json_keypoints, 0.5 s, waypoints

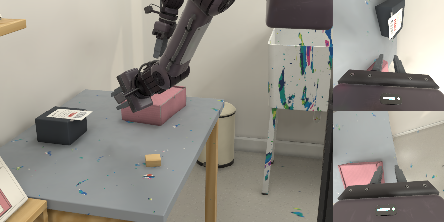R 555 -186 162, 23 11 -97, -7 -99 -13, 36. L 521 243 128, 75 -43 -50, 48 -16 86, 30. Base. Camera -67 1453 576, 32 -88 -34, -94 -34 -2
{"right": {"points": [526.8, -199.2, 278.3, 557.0, -157.9, 166.2, 553.0, -213.3, 158.7]}, "left": {"points": [430.8, 294.7, 187.3, 533.2, 238.9, 149.5, 509.2, 246.7, 106.2]}, "base": [0.0, 0.0, 0.000]}

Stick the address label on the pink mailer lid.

{"right": {"points": [528.0, -199.1, 278.3, 558.1, -157.8, 166.2, 554.2, -213.2, 158.7]}, "left": {"points": [485.9, 390.2, 91.1, 583.5, 317.3, 105.8, 579.8, 319.9, 55.4]}, "base": [0.1, 0.1, 0.000]}
